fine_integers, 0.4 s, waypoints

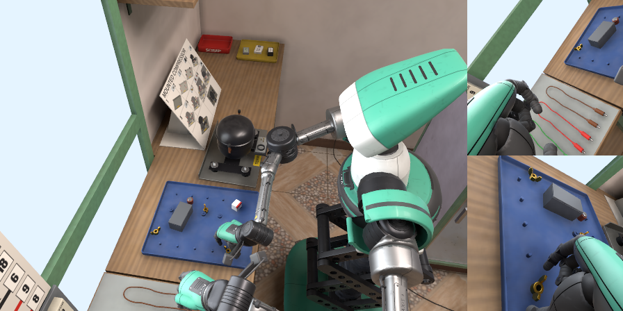R 467 170 826, -1 -1 -100, 82 -57 -1, 34, tips 15 13 125, 15 81 125, 6 44 71, -10 41 63, -22 40 56. L 488 417 1037, 1 0 -100, -87 49 -1, 27, tips 16 -18 106, 17 -76 107, 6 -43 74, -10 -40 66, -21 -39 59. Base. Camera 374 719 1848, 9 -68 -73, -99 -14 0
46718,17016,82556,27791,14615,-275,3433,1507,1277,12453,1493,8062,12541,622,4357,7137,-992,4149,6251,-2151,3958,5593,48751,41720,103721,-15859,27013,-144,2668,1648,-1790,10647,1658,-7581,10737,618,-4335,7399,-1005,-4028,6567,-2121,-3851,5946,0,0,0

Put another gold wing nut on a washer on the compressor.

46728,17069,84977,27125,15964,-238,3393,1506,1366,12453,1502,8088,12558,622,4370,7381,-990,4133,6586,-2151,3958,5893,48768,41702,103719,-15859,27013,-140,2670,1613,-1744,10687,1674,-7505,10729,620,-4320,7348,-1012,-4026,6532,-2046,-3871,5883,6,0,0
